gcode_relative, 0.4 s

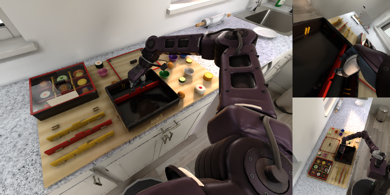R 485 -221 972, 0 1 -100, 1 100 1, 16, tips 12 19 105, 13 58 105, 5 37 53, -9 36 48, -18 34 44. Base. Camera 115 -42 1420, 53 -32 -79, -52 -85 0

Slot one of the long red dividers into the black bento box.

G91 G1 X0.0 Y0.0 Z0.0 A0.0 B0.0 C0.0 S27.7
M100 (thumb) 0.3 -11.0 0.6
M100 (index) -0.6 12.5 0.7
M100 (middle) 0.0 0.0 3.6
M100 (ring) 0.2 -1.1 2.4
M100 (little) -0.7 -0.4 1.4
